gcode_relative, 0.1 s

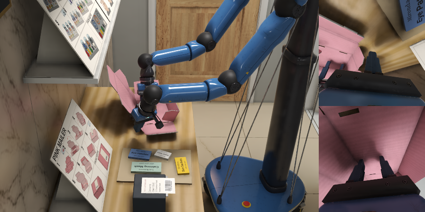R 585 20 19, -1 38 -93, -100 -3 0, 45. L 661 212 53, 25 -34 -91, 90 43 9, 0. Base. Camera 795 1629 1061, -13 -83 -53, -99 15 1

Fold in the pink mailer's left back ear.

T1 G91 G1 X0.0 Y0.0 Z0.0 A0.0 B0.0 C0.0 S45.1
T2 G91 G1 X-0.6 Y-12.0 Z-7.5
